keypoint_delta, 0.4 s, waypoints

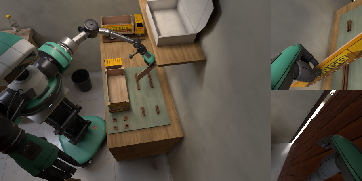R -219 522 74, 0 100 0, 88 0 -47, 96, tips 15 -12 123, 21 106 124, 4 106 125, -13 107 122, -28 104 102. L 133 1031 820, 19 97 12, -75 7 66, 0, tips 15 -39 124, 16 -53 126, 6 -44 65, -10 -42 58, -22 -41 53. Base. Camera 1275, 2 87 50, 100 -2 0

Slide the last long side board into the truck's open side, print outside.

R500500500 L447461484517501472496500451t501494498i501507498m500500500r500500500l500500500 B500500500
